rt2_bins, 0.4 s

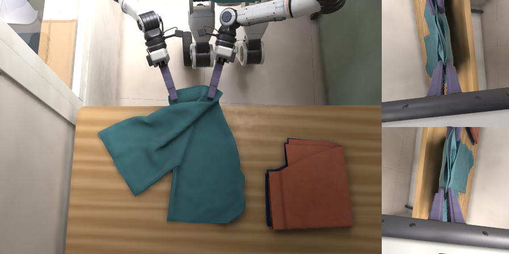R 518 -274 86, 82 25 -51, 53 -3 85, 8. L 520 -142 88, 83 -29 -48, -49 2 -87, 5. Base. Camera 923 -240 1193, -25 2 -97, 6 100 0

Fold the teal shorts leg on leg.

0 131 128 139 128 128 128 239 131 128 140 128 128 128 247 128 128 128
